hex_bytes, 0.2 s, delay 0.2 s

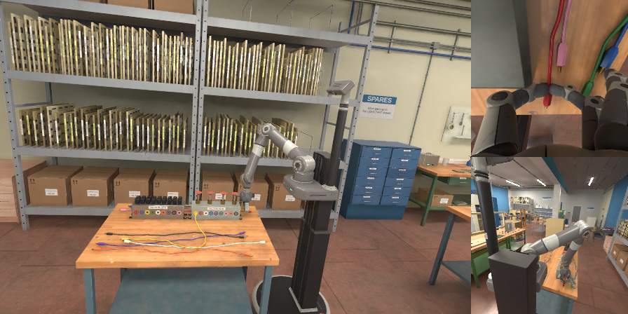R 152 905 1882, 5 100 5, -12 -5 99, 0, tips 0 -13 159, 30 107 170, 0 9 161, -30 105 171. Base. Camera 925, 2 24 97, 100 -8 0

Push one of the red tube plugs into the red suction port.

8008067AF800800800FFF8008008008007F38028007F37FB8007F4801800800800
